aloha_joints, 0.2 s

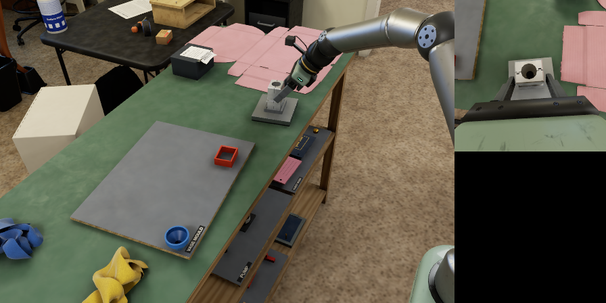R joints 57 51 21 72 23 40 -72, 624 -432 78, 60 10 -80, 17 -99 0, 66. Torso joints 490. Camera 217 590 778, 39 -65 -65, -88 -48 -5
[0.993, 0.890, 0.361, 1.252, 0.398, 0.690, -1.251, 0.60, 0.490]

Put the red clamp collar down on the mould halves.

[1.000, 0.869, 0.365, 1.259, 0.400, 0.703, -1.247, 0.60, 0.490]
